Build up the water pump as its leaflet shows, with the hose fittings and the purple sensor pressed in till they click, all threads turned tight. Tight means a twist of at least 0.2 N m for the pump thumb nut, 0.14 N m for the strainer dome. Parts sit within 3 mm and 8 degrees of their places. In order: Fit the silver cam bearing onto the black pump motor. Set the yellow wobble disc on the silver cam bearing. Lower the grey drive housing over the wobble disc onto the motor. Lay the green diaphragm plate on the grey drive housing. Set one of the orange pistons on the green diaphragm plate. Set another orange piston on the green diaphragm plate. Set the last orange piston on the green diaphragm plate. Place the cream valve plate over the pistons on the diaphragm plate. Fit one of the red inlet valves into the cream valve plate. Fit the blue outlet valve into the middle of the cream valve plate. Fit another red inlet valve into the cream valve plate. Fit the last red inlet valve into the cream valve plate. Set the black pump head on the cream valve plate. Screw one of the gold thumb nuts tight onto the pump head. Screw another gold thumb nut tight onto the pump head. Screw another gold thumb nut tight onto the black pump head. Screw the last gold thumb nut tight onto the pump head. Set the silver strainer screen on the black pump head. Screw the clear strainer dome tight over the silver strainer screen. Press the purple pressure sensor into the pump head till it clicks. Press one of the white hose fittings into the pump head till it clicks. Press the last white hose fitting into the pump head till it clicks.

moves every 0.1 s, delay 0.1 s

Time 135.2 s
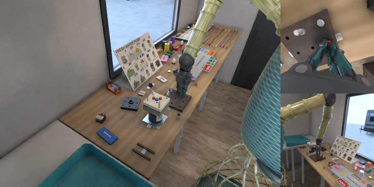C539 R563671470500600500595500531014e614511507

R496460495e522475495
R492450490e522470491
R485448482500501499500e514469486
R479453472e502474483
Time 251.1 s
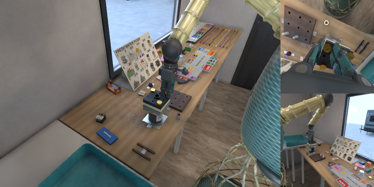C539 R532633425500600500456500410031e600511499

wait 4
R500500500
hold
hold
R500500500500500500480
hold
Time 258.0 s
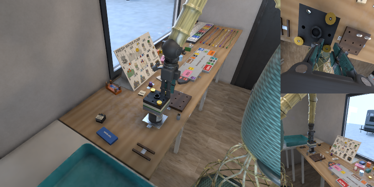C539 R532633425500600500539500592031e592478462

R500500499500450500500
R500500500499449500500
R500500499499449500500e507524534
R500500499500449500500
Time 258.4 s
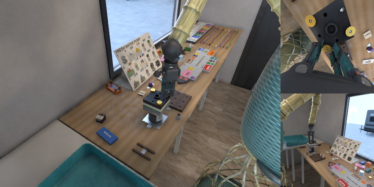C539 R532633425500600500462500592031e595489478

R500500500500449500500e506523526
R500500499500449500500
R500500500500450500500e505522522
R500500499500449500500
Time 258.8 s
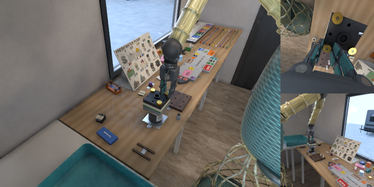C539 R532633424500600500412500547031e597496486

R500500499499449500500e505520519
R500500499499449500500
R500500500500449500500e504518515
R500500500500449500500
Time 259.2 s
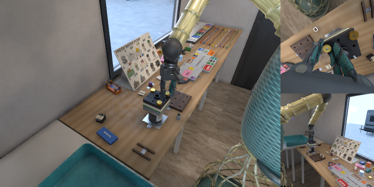C539 R532633425500600500407500462031e599506496

R500500500500449500500e503517513
R500500499500451500500
R500500499500468500500
hold
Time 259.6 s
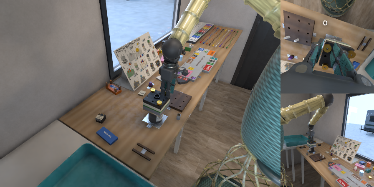C539 R532633425500600500456500410031e600512499

hold
R500500500
R500500500499500500480
R500500500
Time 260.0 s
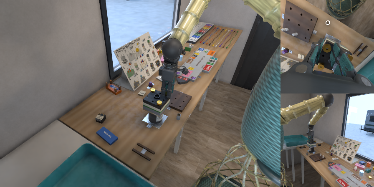C539 R532633424500600500460500408031e600512499

hold
hold
R500500500501502500500
R500500500501515500500e499497498
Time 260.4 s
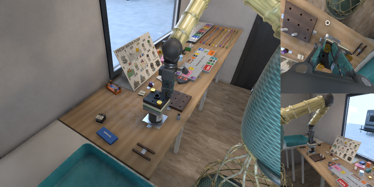C539 R532633424500600500460500408021e601512500

R500500500500530500500
R500500500500536500500e498489492
R500500500501538500500e498489492
R500500500501538500500
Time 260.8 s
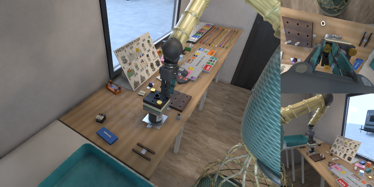C539 R532633424500600500424500435021e600508497

R500500500500538500500
R500500500500538500500e497486489
R500500500501538499500
R500500500501538499500e496487488
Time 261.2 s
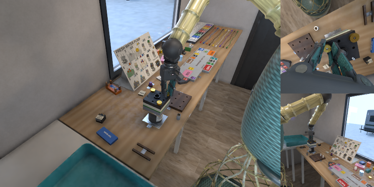C539 R532633424500600500402500480021e599504494

R500500500501538499500
R500500500500538499500
R500500500500538499500e496485485
R500500500501537499500
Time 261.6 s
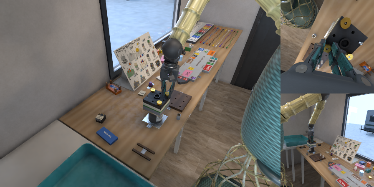C539 R532633424500600499407500538021e598497488

R500500500501538499500e495485483
R500500500501538499500
R500500501500538500500
R500500501500538500500e495484479
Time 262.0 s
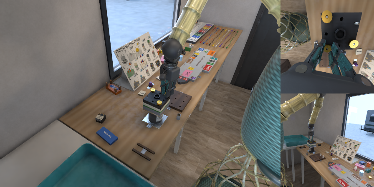C539 R532633424500600500450500586021e595489478

R500500501501538499500
R500500501501538499500e494484475
R500500501501538499500
R500500501501537499500
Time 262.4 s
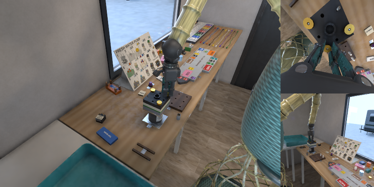C539 R532633424500600499506501600021e593482468

R500500501501537499500e493484471
R500500501501538500500
R500500501501538500500e493485468
R500500501501538499500
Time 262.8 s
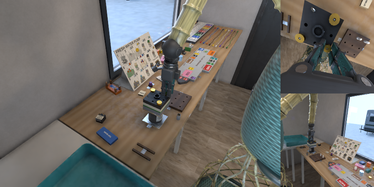C539 R532633424500600499554501584021e591477458

R500500501501538499500
R500500501501538499500e493489467
R500500501502537499500
R500500501502524499500e495494478
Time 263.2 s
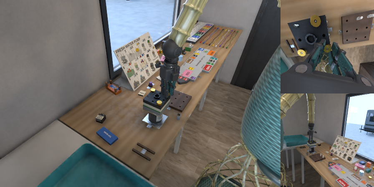C539 R532633424500600499591501542021e589472446

R500500501501510500500
hold
hold
R500500500500500500500
